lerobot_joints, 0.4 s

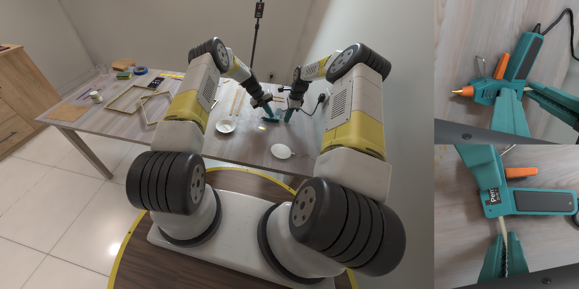R joints 9 68 15 58 -28 57 -82, 767 -175 23, 0 0 -100, 100 7 0, 6. L joints 4 72 19 61 16 45 -6, 761 -86 44, 5 -63 -78, 6 -78 63, 0. Camera -59 19 650, 64 17 -75, 25 -97 0
{"right_j1.pos": 9.1, "right_j2.pos": 68.2, "right_j3.pos": 14.8, "right_j4.pos": 57.8, "right_j5.pos": -27.6, "right_j6.pos": 56.8, "right_j7.pos": -81.9, "right_grip.pos": 5, "left_j1.pos": 3.9, "left_j2.pos": 71.9, "left_j3.pos": 19.1, "left_j4.pos": 61.2, "left_j5.pos": 16.4, "left_j6.pos": 45.0, "left_j7.pos": -5.8, "left_grip.pos": 0}

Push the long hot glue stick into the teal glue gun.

{"right_j1.pos": 8.6, "right_j2.pos": 68.4, "right_j3.pos": 14.9, "right_j4.pos": 58.0, "right_j5.pos": -27.4, "right_j6.pos": 56.8, "right_j7.pos": -81.6, "right_grip.pos": 0, "left_j1.pos": 3.6, "left_j2.pos": 72.6, "left_j3.pos": 18.4, "left_j4.pos": 60.9, "left_j5.pos": 15.9, "left_j6.pos": 44.5, "left_j7.pos": -5.5, "left_grip.pos": 0}
